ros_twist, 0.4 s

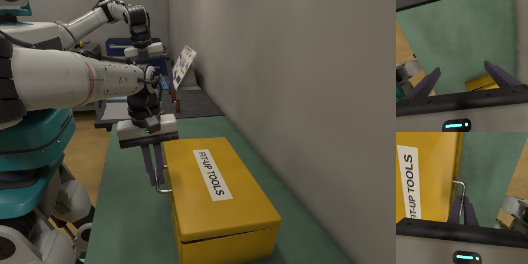R 397 -212 130, 8 0 -100, -100 -4 -8, 10. L 409 166 242, 18 0 -98, 98 -10 18, 128. Base. Camera 398 -687 511, 19 87 -46, 98 -20 3

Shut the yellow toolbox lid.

right_twist: {linear: {x: -0.001, y: 0.000, z: -0.009}, angular: {x: 0.00, y: 0.00, z: 0.00}}
right_gripper: {position: 0.000}
left_twist: {linear: {x: 0.000, y: 0.000, z: 0.000}, angular: {x: 0.00, y: 0.00, z: 0.00}}
left_gripper: {position: 0.128}
cmd_vel: {linear: {x: 0.000, y: 0.000}, angular: {z: 0.000}}
